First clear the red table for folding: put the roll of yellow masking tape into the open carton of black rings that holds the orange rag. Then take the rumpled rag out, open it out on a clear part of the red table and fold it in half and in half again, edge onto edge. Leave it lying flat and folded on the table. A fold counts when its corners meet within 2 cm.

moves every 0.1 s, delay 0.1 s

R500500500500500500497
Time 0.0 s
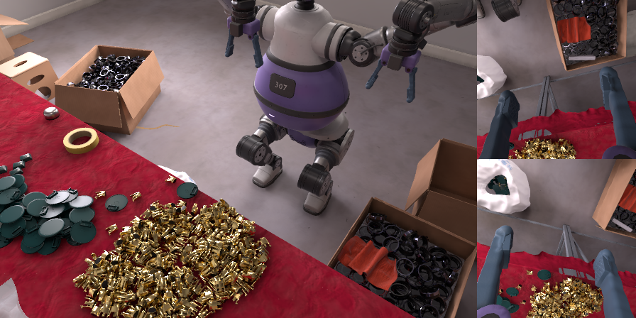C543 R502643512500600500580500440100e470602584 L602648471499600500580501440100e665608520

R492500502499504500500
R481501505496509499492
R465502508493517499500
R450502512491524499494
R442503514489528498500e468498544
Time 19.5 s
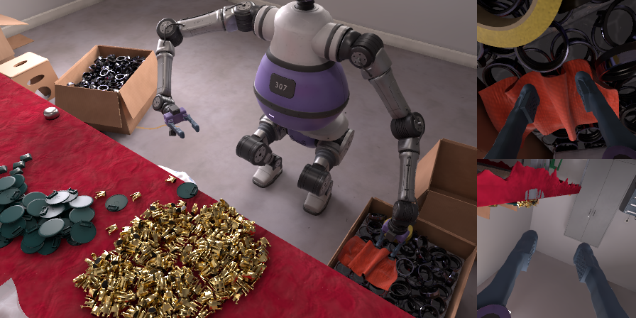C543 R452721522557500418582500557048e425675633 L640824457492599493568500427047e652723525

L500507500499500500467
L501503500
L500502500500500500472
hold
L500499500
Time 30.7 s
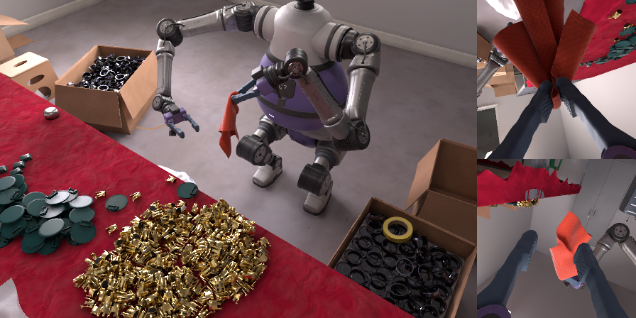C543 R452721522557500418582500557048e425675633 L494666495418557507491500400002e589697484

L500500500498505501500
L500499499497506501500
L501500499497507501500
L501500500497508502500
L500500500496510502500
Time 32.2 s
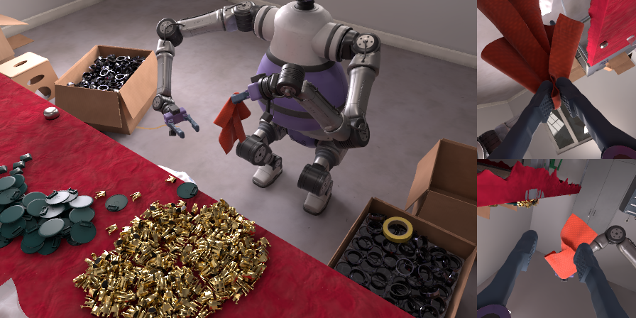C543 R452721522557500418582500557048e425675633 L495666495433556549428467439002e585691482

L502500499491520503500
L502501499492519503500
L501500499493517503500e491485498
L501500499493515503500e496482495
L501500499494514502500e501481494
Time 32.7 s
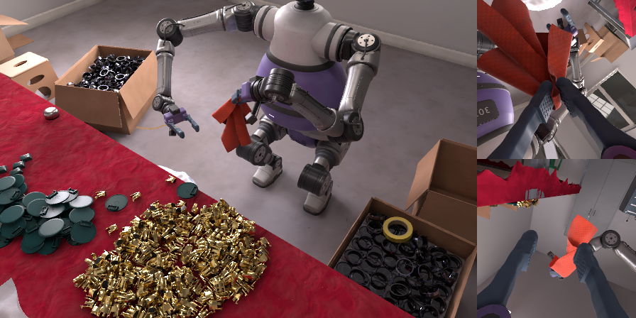C543 R452721522557500418582500557048e425675632 L495666494450561561414456475002e580683481

L501500499495512502500e500483495
L501500499495511502500
L501500499496509502500e495490499
L501500499497508501500e499489498
L501500499497506501500
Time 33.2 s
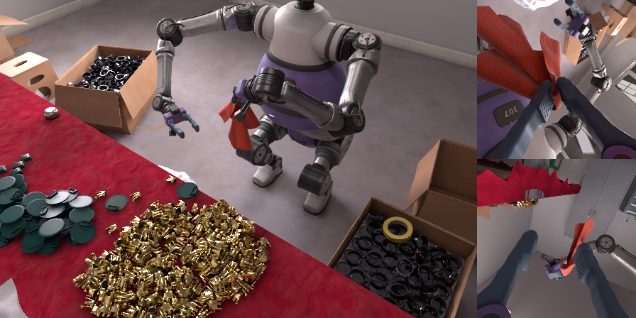C543 R452721522557500418582500557048e425675632 L496666493462565565413451497002e579675479

L500500500498504501500e501492498
L500500500499503500500
L500500499499502500500e502493498
Le502495498
hold
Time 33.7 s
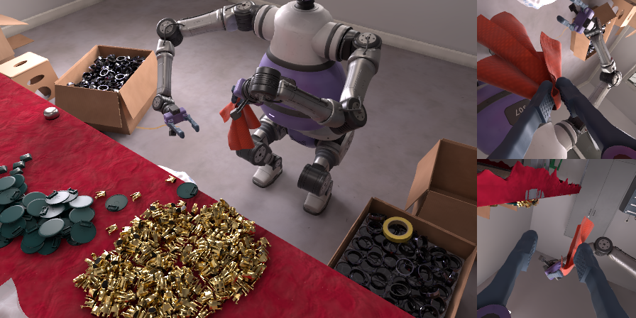C543 R452721522557500418582500557048e425675632 L496666493465567566413450505002e580672478

hold
hold
hold
hold
hold
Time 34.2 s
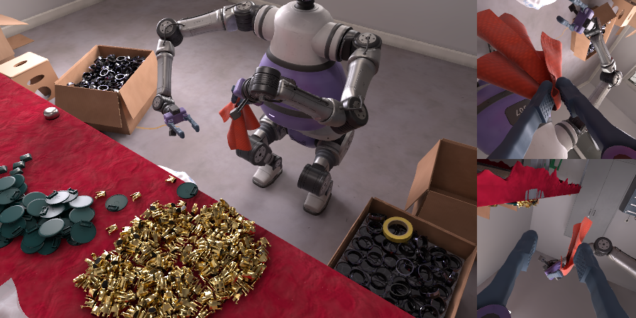C543 R452721522557500418582500557048e425675632 L496666493465567565413450505002e580672478

hold
hold
hold
hold
hold
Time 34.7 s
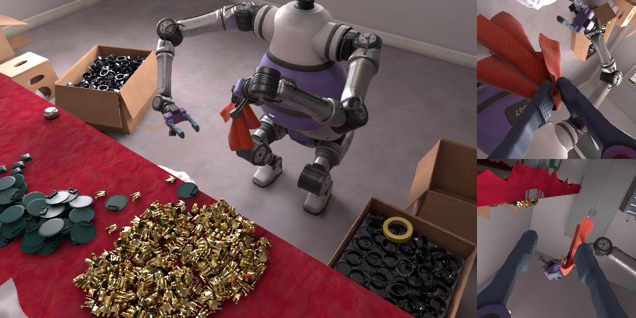C543 R452721522557500418582500557048e425675632 L496666493465567565413450505002e580672478

hold
hold
hold
hold
hold
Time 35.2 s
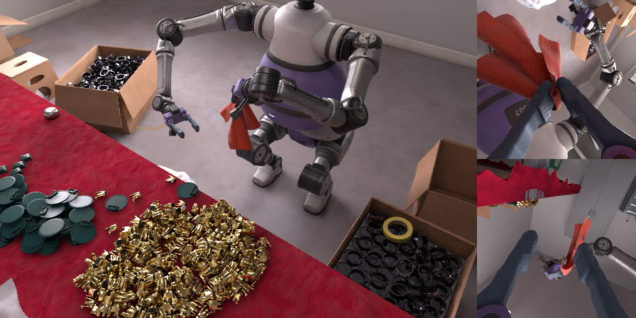C543 R452721522557500418582500557048e425675632 L496666493465567565413450505002e580672478

hold
hold
hold
hold
hold
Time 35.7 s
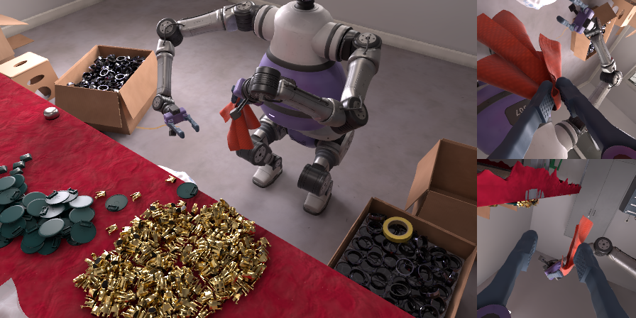C543 R452721522557500418582500557048e425675632 L496666493465567565413450505002e580672478

hold
hold
hold
hold
hold
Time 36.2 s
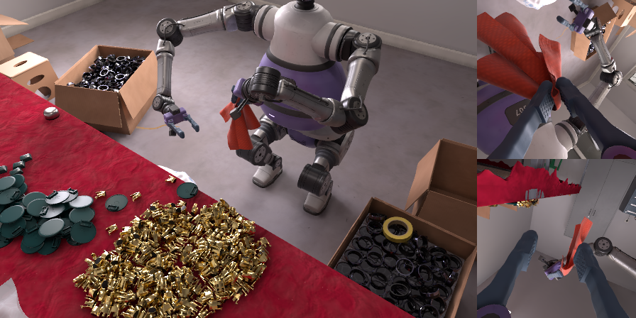C543 R452721522557500418582500557048e425675632 L496666493465567565413450505002e580672478

hold
hold
hold
hold
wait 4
R506501496499497499500
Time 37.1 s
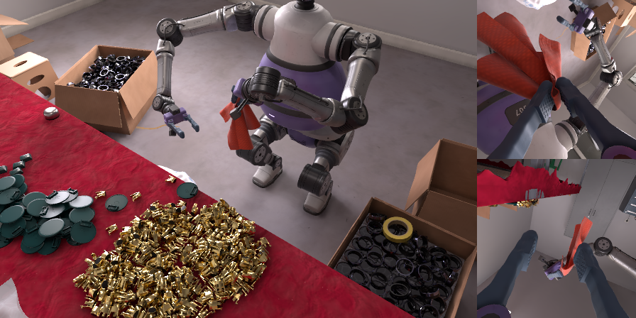C543 R452721522557500418582500557048e425675632 L496666493465567565413450505002e580672478

R514502491497493497500
R522503486495489495500
R527503483494486494500
R530504482494484493500e511512453
R530504481494484492500e516513450
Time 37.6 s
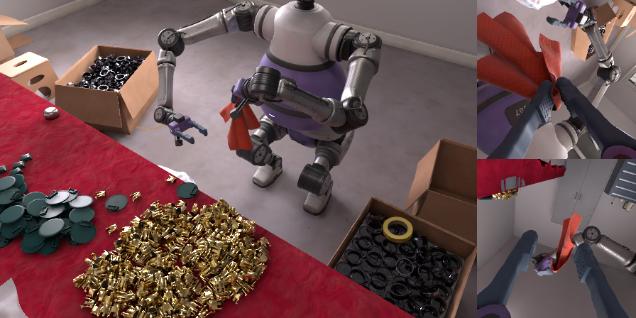C543 R464723514573486433567498574048e428681615 L496666493465567565413450505002e580672478

R530503481494484493500
R528504482494485493500
R523503486495488494500e525516462
R516502490496492496500e520507471
R508500495498496498500
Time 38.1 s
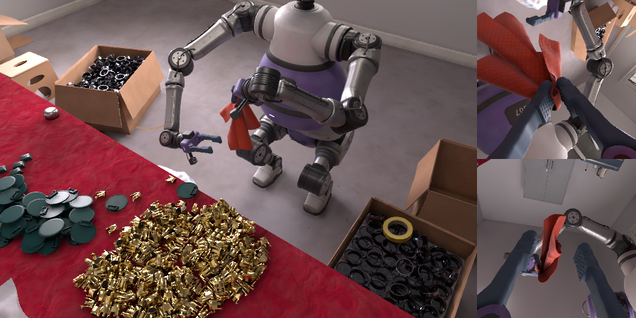C543 R478724506585471457545500589048e441690592 L496666493465567565413450505002e580672478

hold
R500500500
hold
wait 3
R505498497500500500497
R511496494500500500492
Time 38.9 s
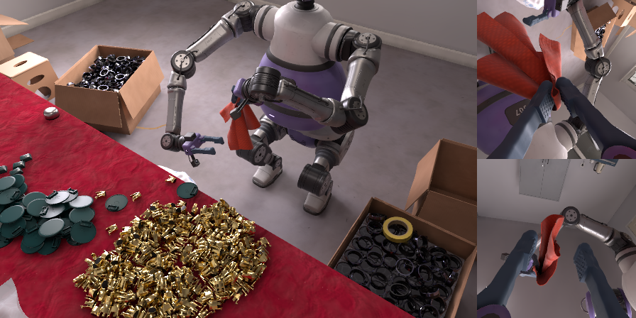C543 R478724505585471457545500589048e442690591 L496666493465567565413450505002e580672478

R517494491
R520493489
R520493490
R517494491500500500494
R514496493
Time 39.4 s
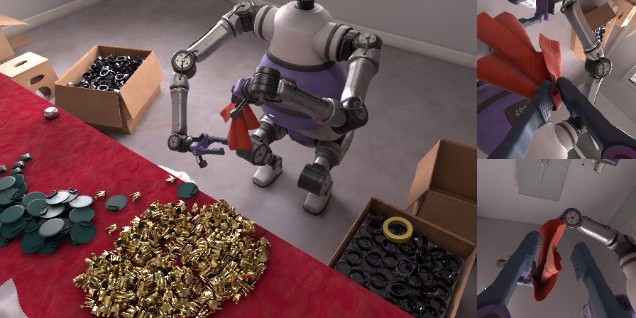C543 R489720500585470457545500589034e443688588 L496666493465567565413450505002e580672478

R510497495
R505498497
hold
hold
R500500500500500500482
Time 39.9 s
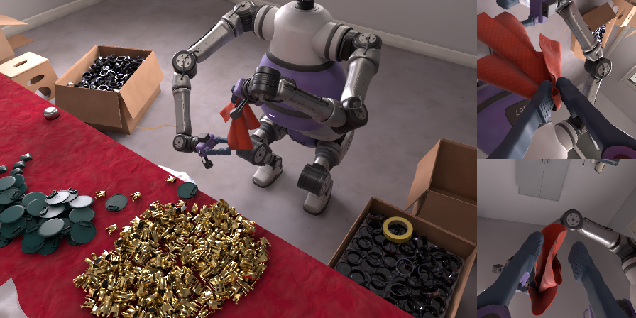C543 R492719498585470457545500589034e444688587 L496666493465567565413450505002e580672478

hold
hold
hold
R500500500500500500484
hold
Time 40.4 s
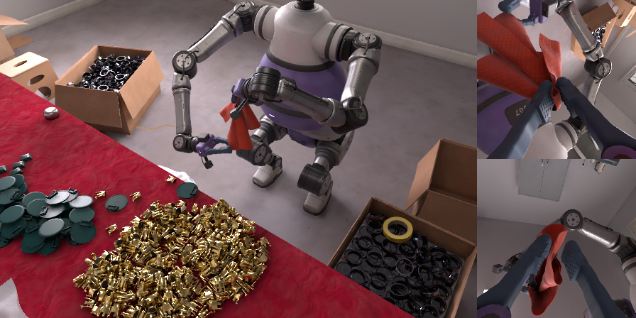C543 R492719498585470457545500589002e444688587 L496666493465567565413450505002e580672478

R500499500
hold
hold
hold
hold
